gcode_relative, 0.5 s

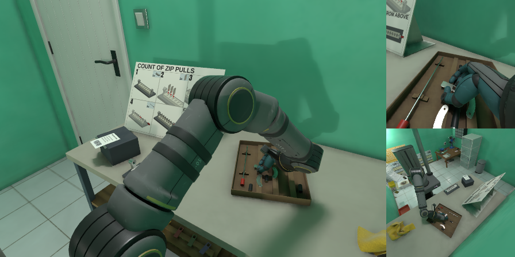R 571 -9 9, -11 59 -80, 98 19 0, 4, tips 15 27 90, 15 51 91, 5 37 62. Base. Camera -45 -219 507, 70 53 -48, 58 -81 -5

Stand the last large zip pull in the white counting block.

G91 G1 X-0.3 Y-0.1 Z17.7 A0.0 B0.0 C0.0 S0.0
M100 (thumb) 0.3 3.4 -2.6
M100 (index) 0.9 -4.2 -2.4
M100 (middle) 0.0 -0.1 -3.2
